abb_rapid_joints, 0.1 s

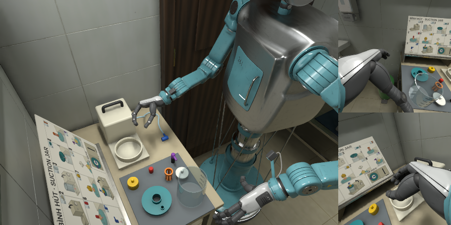R joints 18 8 -37 97 -16 -43 104, 543 -3 961, 47 73 -50, 84 -54 0, 30, tips 15 24 124, 21 70 125, 4 70 126. L joints -52 43 33 131 47 -30 63, 333 387 985, 42 -55 -72, -80 -60 0, 96, tips 15 36 107, 21 -129 107, 4 -130 108. Torso joints 396. Base. Camera 595 671 1687, -17 -69 -70, -97 24 1
T_ROB_R: MoveAbsJ [18.0,7.7,-37.5,96.8,-16.4,-43.1,104.4], vmax, fine, tool0;
T_ROB_R: g_MoveTo 30.1;
T_ROB_R: Set_thumb [15.2,24.4,124.5];
T_ROB_R: Set_index [21.1,69.6,125.4];
T_ROB_R: Set_middle [4.2,69.5,125.6];
T_ROB_L: MoveAbsJ [-51.5,43.0,33.2,130.9,46.6,-30.2,63.5], vmax, fine, tool0;
T_ROB_L: g_MoveTo 96.0;
T_ROB_L: Set_thumb [14.7,36.4,106.8];
T_ROB_L: Set_index [21.1,-129.4,107.2];
T_ROB_L: Set_middle [4.0,-130.5,108.0];
Set_torso [396.2];
Set_base [0.0,0.0,0.0];

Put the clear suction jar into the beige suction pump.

T_ROB_R: MoveAbsJ [18.0,7.5,-37.5,96.6,-16.6,-43.1,104.5], vmax, fine, tool0;
T_ROB_R: g_MoveTo 30.6;
T_ROB_R: Set_thumb [14.7,24.8,124.4];
T_ROB_R: Set_index [21.0,69.7,125.4];
T_ROB_R: Set_middle [4.2,69.7,125.7];
T_ROB_L: MoveAbsJ [-51.5,43.1,33.2,130.7,46.8,-30.1,63.4], vmax, fine, tool0;
T_ROB_L: Set_thumb [14.4,36.3,107.0];
T_ROB_L: Set_index [21.1,-129.5,107.7];
Set_base [-18.6,8.7,-6.2];
